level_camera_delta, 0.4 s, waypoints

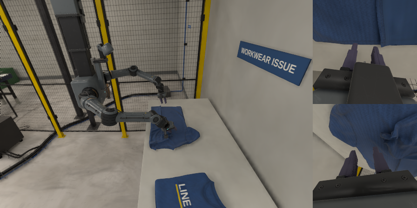R 100 796 961, 48 74 47, -87 49 11, 38. L 48 843 1511, 19 98 1, -92 18 34, 36. Base. Camera 1713, -2 49 87, 100 5 0

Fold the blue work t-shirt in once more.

R510484500482479477499 L508490500501510493506 B500500500
